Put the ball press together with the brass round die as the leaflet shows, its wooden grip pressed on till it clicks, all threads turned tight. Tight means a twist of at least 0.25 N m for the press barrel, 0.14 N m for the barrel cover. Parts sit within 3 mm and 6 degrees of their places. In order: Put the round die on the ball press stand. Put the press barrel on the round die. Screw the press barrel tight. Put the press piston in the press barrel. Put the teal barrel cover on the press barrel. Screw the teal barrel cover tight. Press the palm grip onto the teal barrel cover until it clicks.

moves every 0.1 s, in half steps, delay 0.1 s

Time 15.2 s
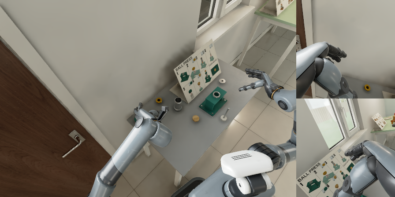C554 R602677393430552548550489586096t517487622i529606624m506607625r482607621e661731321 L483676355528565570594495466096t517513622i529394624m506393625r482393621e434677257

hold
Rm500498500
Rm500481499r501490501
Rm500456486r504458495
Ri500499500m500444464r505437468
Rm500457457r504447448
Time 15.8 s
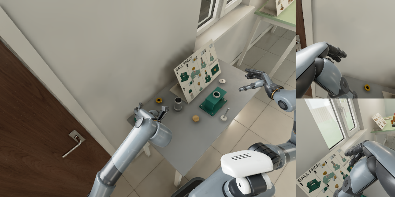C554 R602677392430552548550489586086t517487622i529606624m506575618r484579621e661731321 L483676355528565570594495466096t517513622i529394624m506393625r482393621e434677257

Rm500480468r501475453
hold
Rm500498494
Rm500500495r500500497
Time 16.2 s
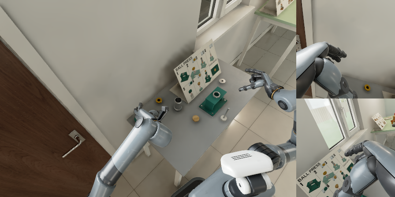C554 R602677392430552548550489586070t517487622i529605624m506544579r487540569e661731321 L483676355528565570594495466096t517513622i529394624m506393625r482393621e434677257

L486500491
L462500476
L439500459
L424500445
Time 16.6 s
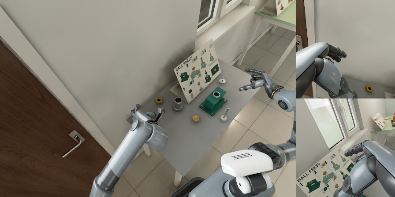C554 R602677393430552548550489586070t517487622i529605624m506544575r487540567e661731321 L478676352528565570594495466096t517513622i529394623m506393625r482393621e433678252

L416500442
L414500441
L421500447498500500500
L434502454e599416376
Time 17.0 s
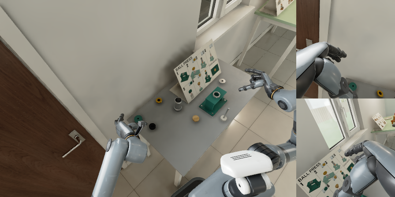C554 R601677392430552548550489586070t517487622i529605624m506544575r487540567e661731321 L460676340528565570594495466096t517513622i529394623m506393625r482393621e437677224

L440500457e609414400
L431498451500500500500e597442424
L418496444
L410500442
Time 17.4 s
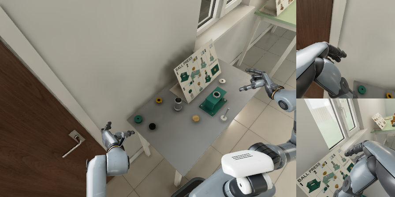C554 R602677393430552548550489586070t517487622i529605624m506544575r487540567e661731321 L446676330528566570594495466096t517513622i529394623m506393625r482393621e458661202

L412502443
L423502449
L436500456
L450502465
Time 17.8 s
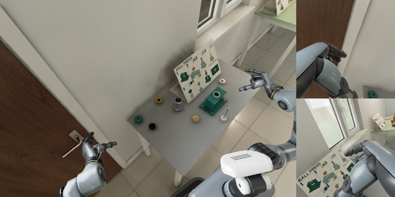C554 R602677392430552548550489586070t517487622i529605624m506544575r487540567e661731321 L427675318528565570594495466096t517513622i529394623m506393625r482393621e466662194

L464502476
L480500488
hold
L500500500
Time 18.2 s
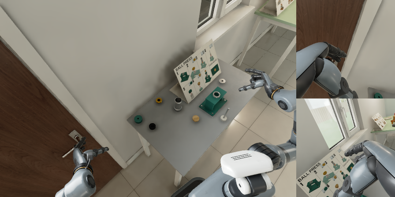C554 R601677392430552548550489586070t517487622i529605624m506544575r487540567e661731321 L421676313528565570594495466096t517513622i529394623m506393625r482393621e467663193

hold
hold
R498498500
R495496503502498502500
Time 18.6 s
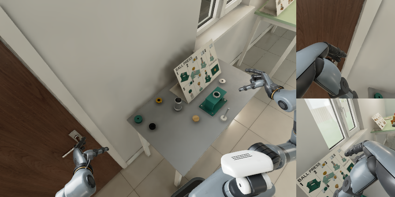C554 R602677392430552548550489586070t517487622i529605624m506544575r487540567e661731321 L421676313528565570594495466096t517513622i529394623m506393625r482393621e467663192

R491492506503496505500
R486488509504496509500
R479486512506494511500e498500508
R472480515507490514500e500498508
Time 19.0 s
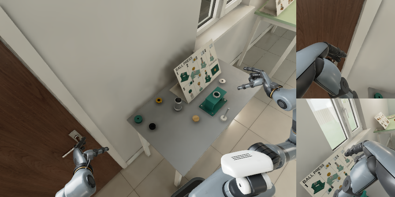C554 R599674394426548547548489587070t517487622i529605624m506544575r487540567e660731323 L421676313528565570594496466096t517513622i529394623m506393625r482393621e467663193

R468474516509488518500e498498512
R466470517510488522500e493502515
R461468519511488525500e492502517
R459464520513486527500e492500519
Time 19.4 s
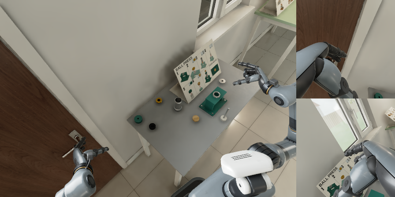C554 R591668397416534543542489590070t517487622i529605624m506544575r487540567e660731325 L421676313528565570594495466096t517513622i529394623m506393625r482393621e467663193

R455460519512484531500e492500521
R454456517512482533500e491500523
R454452517511480537500e491498525
R456450517512480541500e489498524
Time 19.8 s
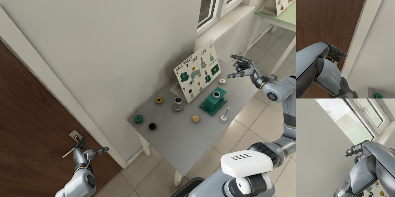C554 R581658401406510534533490594070t517487622i529605624m506544575r487540567e658730330 L421676313528565570594496466096t517513622i529394623m506393625r482393621e467664193

R456450515511480543500e489498524
R459450512509478545500e486498526
R465448513508476549500e486496528
R469450514508476551500e486496530
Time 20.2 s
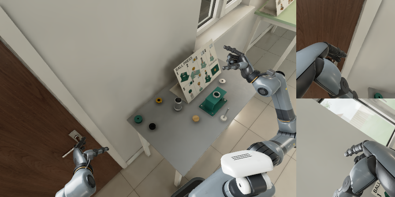C554 R572646404404477517520491598070t517487622i529605624m506544575r487540567e656729336 L421676313528565570594496466096t517513622i529394623m506393625r482393621e467663193

R475454513506476552500e486494530
R481456514505476554500e484492529
R489460516505476556500e484492529
R498466520502476558500e481490533
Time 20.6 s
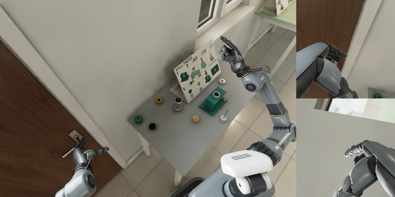C554 R567634406419442499505492600070t517487622i529605624m506544575r487540567e653727342 L421675313528565570594496466096t517513622i529394623m506393625r482393621e467664193

R507472526502474562500e479490534
R515478528501470564500e476488536
R525484530501466566500e472492537
R531488527504462568500e465490542
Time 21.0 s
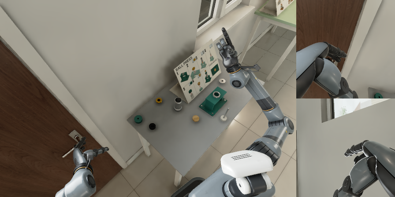C554 R570627411455412484488488599070t517487622i529605624m506544575r487540567e649724350 L421676313528566570594496466096t517513622i529394623m506393625r482393621e467663193

R538490522510452571500e460492543
R542492515516442573500e456492544
R544494503520434570500e453496541
R546494495525430565500e451500537
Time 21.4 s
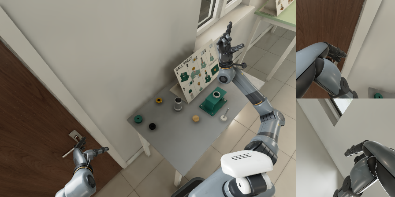C554 R581625415514406469462466586070t517487622i529605624m506544575r487540566e641722359 L421676313528566570594496466096t517513622i529394623m506393625r482393621e467664193

R545492489532426562500e448502534
R540492484537422559500e444502533
R536494483544420556500
R532496482549422551500
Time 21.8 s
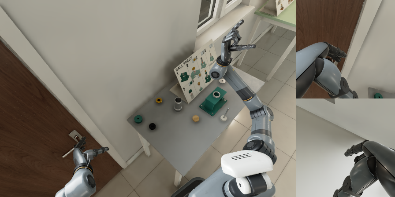C554 R592625412569433473448428545070t517487622i529605624m506544575r487540566e630722366 L421676313528565570594496466096t517513622i529394623m506393625r482393621e467663193

R528498481553424550500
R526500481557426549500
R524502481561430549500
R522504480565434552500e420500520
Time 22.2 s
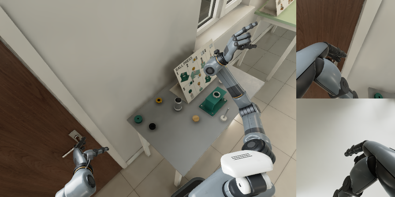C554 R600626409596471502471406484070t517487622i529605624m506544575r487540566e616723372 L421676313528566570594496466096t517513622i529394623m506393625r482393621e467663193

R520512482568438557500e407500517
R520522484566446565500e396496511
R521532488557456571500e389492504
R517542497538464571500e391492496
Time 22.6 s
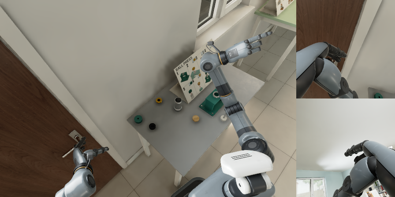C554 R604631407592505538529426439070t517487622i529605624m506544575r487540566e597722375 L421676313528566570594495466096t517513622i529394623m506393625r482393621e467664193

R511552506521470566500e400492489
R504556511508474561500e408492483
R497560514501478555500e415490478
R489560516496478550500e422490474
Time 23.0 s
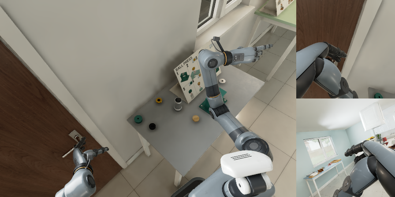C554 R605644409571538560570460441070t517487622i529605624m506544575r487540566e575721373 L421676313528566570594495466096t517513622i529394623m506393625r482393621e467664193

R479560514493480545500e428490471
R473556511491480541500e435488470
R469552510490482537500e443488472
R466546507491484533500e447488471
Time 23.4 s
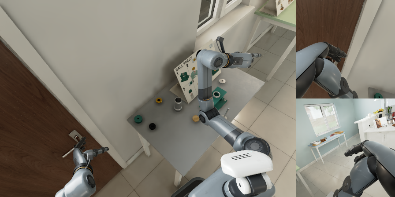C554 R599658412545560566588484455070t517487622i529605624m506544575r487540566e560719367 L421676313528565570594495466096t517513622i529394623m506393625r482393621e467663193

R466542505490486529500e453486472
R467538503491486525500e461490473
R469532502492488521500e466492475
R474526499492490519500e472492478
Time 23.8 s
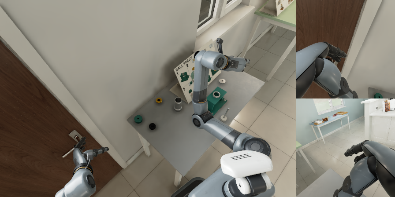C554 R591667414524571566594500466070t517487622i529605624m506544575r487540566e550717361 L421676313528565570594495466096t517513622i529394623m506393625r482393621e467664193

R478522497495492515500
R482516498496494511500
R488512500496496507500
R494506501
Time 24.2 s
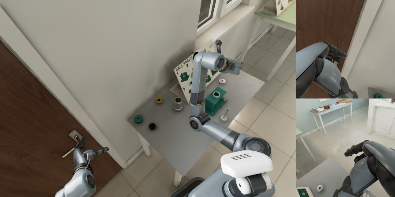C554 R586672413513576564595509471070t517487622i529605624m506544575r487540566e545716357 L421676313528565570594495466096t517513622i529394623m506393625r482393621e467664193

R498502502500500502500
R500500500
hold
hold
R476494516507494497500t500503501i499492502
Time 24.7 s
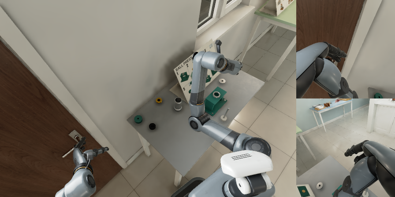C554 R585672413511576564595510471070t517487622i529605624m506544575r487540566e544715357 L421676313528565570594495466096t517513622i529394623m506393625r482393621e467664193

R451490531515488495500t500508502i499490502e504514499
R428492540522484494500t500512502e508520500
R415496544524480495500t500510501i500495500e505522495
R408500542521478496500t500504500i500497500e507522495
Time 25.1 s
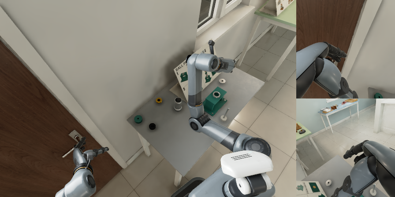C554 R576671419509569571597509479059t517494624i528596625m506544575r487540566e545718357 L421676313528565570594495466096t517513622i529394623m506393625r482393621e467664193

R406508538517478497500t500503500i500497500e507522495
R405518533515476497500t500499500i500500499e506524493
R404526529513476499500t500508501i500492501m500500499r500500499e504526491
R405536525508478500500t500501500i500499500m500500501r500501500e507524493
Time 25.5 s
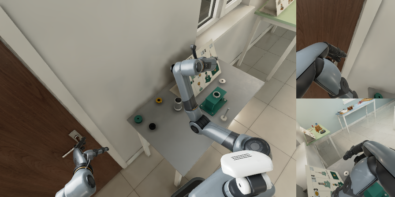C554 R555672428499559581600508496051t517500624i528592625m506544575r487540566e546723355 L421676313528565570594495466096t517513622i529394623m506393625r482393621e467664193

R406544521506480499500t500505500i500493500m500500499e509524494
R411550516504480499500t500515500i499484499m500500497r500500498e510524492
R416558511500482500500t500499500i500500499m500501500r500500501e508524491
R421564506498482502500t500496499i501507500m500500501e508524491
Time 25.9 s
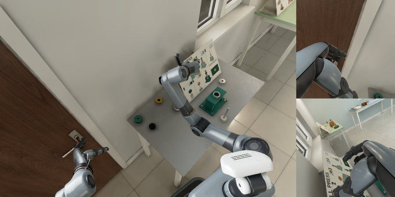C554 R535681433487555583599507511040t517506624i527584625m506544574r487541566e548728354 L421676313528565570594495466096t517513622i529394623m506393625r482393621e467663193

R423570505496484501500e508524489
R428574501494486499500e512524492
R433580498494486499500e510524490
R442584494492488500500e514526493
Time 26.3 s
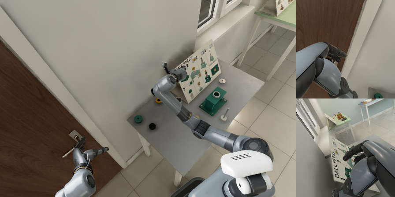C554 R517696434478557579597507522047t517503624i528590625m506544575r487541567e550733352 L421676313528565570594495466096t517513622i529394623m506393625r482393621e467664193

R445586491490488500500e509524488
R451588490490490500500e509524488
R456592487490492500500e511522488
R464596484488494498500e514522491
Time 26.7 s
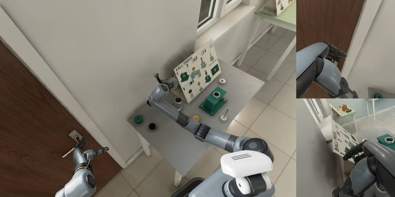C554 R505715432473562574595508529048t517502623i528590625m506544575r487541567e552738349 L421676313528565570594495466096t517513622i529394623m506393625r482393621e467664193

R471598482486496497500e514522491
R475598481486496497500e511522486
R480598478486498497500e515520489
R486596477486498497500e513522486
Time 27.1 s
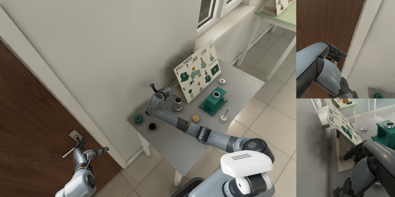C554 R498736428472569567595509531048t517502623i528590625m506544575r487541567e555743347 L421676313528565570594495466096t517513622i529394623m506393625r482393621e467664193

R493594476486500497500e510522482
R494580478488500498500e512516490
R499560484492500498500e513512499
R502532492494500499500e506506499
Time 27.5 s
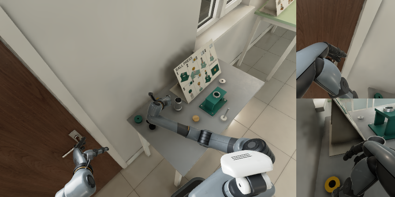C554 R496756423473575560595510530048t517502623i528590625m506544575r487541567e557747344 L421676313528565570594495466096t517513622i529394623m506393625r482393621e467663193

R501512496e500502500
hold
hold
R493510513t500503500i500498500
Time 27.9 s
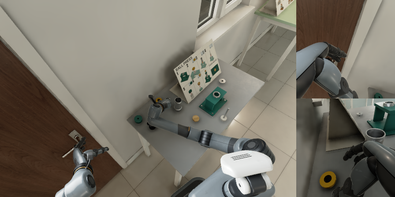C554 R496761422474577559595510530048t517502623i528590625m506544575r487541567e558748344 L421676313528565570594495466096t517513622i529394623m506393625r482393621e467664193

R486524526t500506500i500496500
R483536533
R482540537t500505500i500496500
R485536532t500504500i500496500
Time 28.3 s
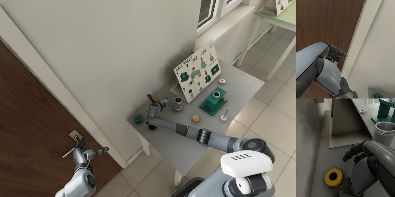C554 R493767427474577558595510530041t517507623i527587625m506544575r487541567e556745345 L421676313528565570594496466096t517513622i529394623m506393625r482393621e467664193

R489528522t500504500i500496500
R492520517502500500500i500496500
R496514511t500503500i500496500
R499508506i500495500
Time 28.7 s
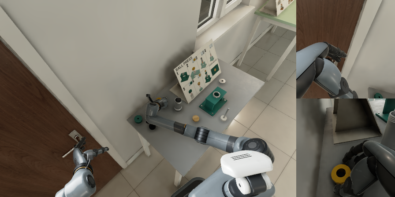C554 R491772432474576559595509530035t517511623i527582625m506544575r487541567e552741346 L421676313528565570594496466096t517513622i529394623m506393625r482393621e467664193

Rt500503500i500495500
Rt500503500i500495500
R500500500t500503500i500494500
Rt500503500i500494500
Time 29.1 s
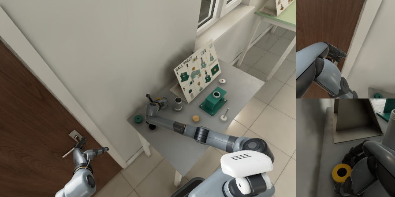C554 R490773433474576559595509530029t517515623i526577625m506544575r487541567e552740347 L421676313528565570594495466096t517513622i529394623m506393625r482393621e467664193

Rt500499500i500499500
Rt500509499i499491498m500500499r500500498
Rt501519497i499482495m500500497r500500497
Rt502527494i498474492
Rm500500497r500500497
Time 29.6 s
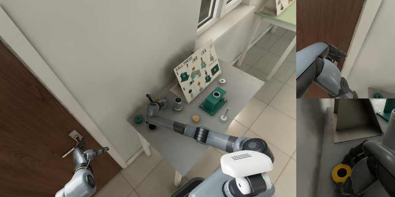C554 R490773433474576559595509530026t516516623i526573625m506544573r487541565e552740347 L421676313528565570594495466096t517513622i529394623m506393625r482393621e467664193

Rt503527494i498475492m500500497r500500497
Rm500500497r500500497
Ri498474492m500500497r500500497
Rt505527494m500500497r500500497
hold
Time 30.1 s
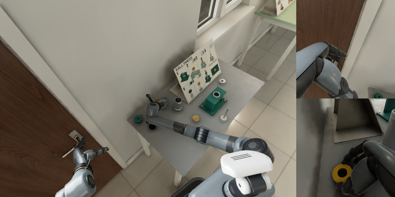C554 R490773433474576559595510530025t515517623i526573625m506544568r487541561e552740347 L421676313528565570594495466096t517513622i529394623m506393625r482393621e467664193

R500496500m500500497r500501497 L500496500
R500488500e502486502 L500488500e500488500
R500476500e502474502 L500478500e500476500
R502468500m500501498r500501499e500466500 L502470498e500468498
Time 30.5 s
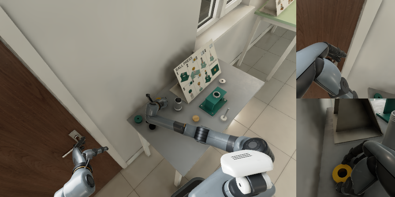C554 R490772433474576559595509530025t515517623i526573625m506544565r487542557e552739347 L421674313528565570594495466096t517513622i529394623m506393625r482393621e467663193

R502462498e500462500 L502462498e500462500
R500454498e500458500 L502454500e500458500
R500446500e500456502 L500448500e498456502
R500446500e500456502 L500448500e500458502
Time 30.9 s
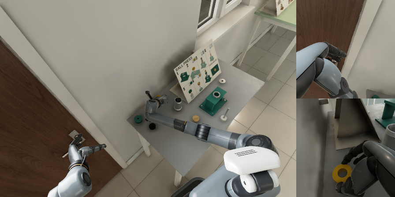C554 R490763433474576559595509530025t515517623i526573625m506545563r486542557e552731347 L421665313528565570594495466096t517513622i529394623m506393625r482393621e467655193

R502454500e500458500 L500454498e500458500
R502456500e500456500 L500456498e500458500
R500456500e500456500 L500456500e500456500
R500454500t507527494e500456500 L502458500e500458500
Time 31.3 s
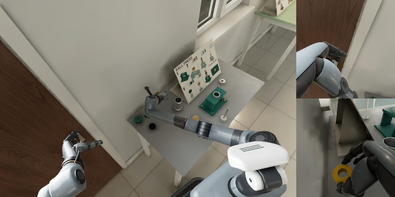C554 R490752433474576559595509530025t515517623i526573625m506545563r486542557e552722347 L421654313528565570594495466096t517513622i529394623m506393625r482393621e467645193

R500456500e500456500 L502458500e500458500
R500454498e500456500 L500454500e500456500
R500458498e500458500 L500458498e502456500
R500456500e500458500 L500458498e502458500
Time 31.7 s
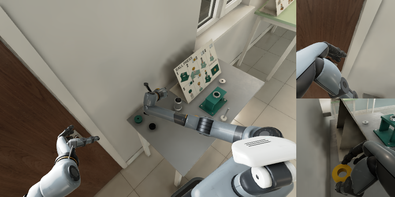C554 R490743433474576559595509530026t517517623i526573625m506545563r486542557e552712347 L421645313528565570594495466096t517513622i529394623m506393625r482393621e467636193

R502458500e500460500 L500460500e500460500
R500460500e500458500 L502460500e500460500
R500458500e500458500 L502458500e500458500
R500458500e500458500 L500458498e500458500
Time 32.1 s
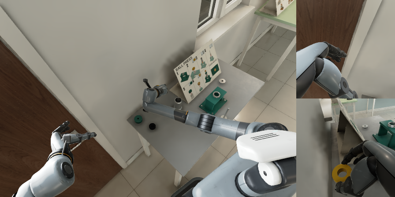C554 R490734433474576559595509530026t517517623i526573625m506545563r486542557e552703347 L421636313528565570594495466096t517513622i529394623m506393625r482393621e467627193

R500458498e500458500 L500458498e500458500
R502456498e500458500 L500458500e500458500
R502456500e500458500 L500456500e500456500
R500456500e500458500 L502456500e500458500
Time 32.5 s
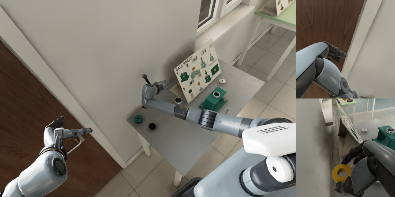C554 R490724433474576559595509530026t517517623i526573625m506545563r486542557e552694347 L421627313528565570594495466096t517513622i529394623m506393625r482393621e467618193

R500456500e500458500 L502458500e500458500
R500456500e500458500 L500458498e500458500
R500458498e500458500 L500460498e500458500
R500458498e500458500 L500458498e500458500
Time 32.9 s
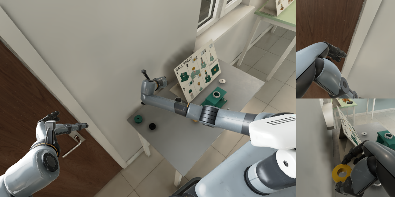C554 R490715433474576559595509530026t517517623i526573625m506545563r486542557e552685347 L421618313528566570594495466096t517513622i529394623m506393625r482393621e467609193

R502456500e500458500 L502456500e500458500
R502458500e500458500 L502458500e500458500
R500464500e498458500 L500464500e502458498
R500474500e498462498 L500474500e502462498
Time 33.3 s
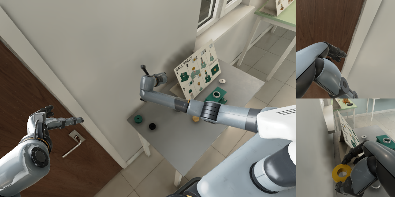C554 R490706433474576559595509530026t517517623i526573625m506545563r486542557e552676347 L421609313528565570594495466096t517513622i529394623m506393625r482393621e467599193

R500482498e500474500 L500482500e502474498
R500490498
hold
hold
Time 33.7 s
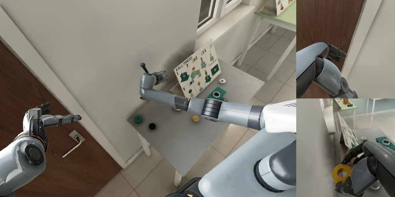C554 R490703433474576559595509530026t517517623i526573625m506545563r486542557e552670347 L421606313528565570594495466096t517513622i529394623m506393625r482393621e467594192

hold
hold
R529506496500496500500
R559514492500492500500
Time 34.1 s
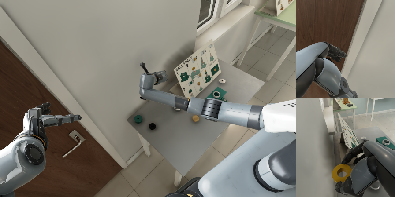C554 R491703433473576559595509530026t517516623i526573625m506545563r486542557e552670347 L421606313528565570594495466096t517513622i529394623m506393625r482393621e467594193

R586522491500488500500
R600524490500486500500 L506496499
R608528490500486500500
R605528487500486500500e615548479
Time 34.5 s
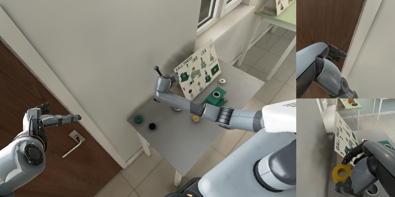C554 R510709430468577556592509539026t517517623i526573625m506545563r486542557e570685344 L421606313528565570594495466096t517513622i529394623m506393625r482393621e467594192

R601528486500484500500e617536479
R600528488500484500500e610528470
R602526489500486500500e606520463
R604526489500486500500
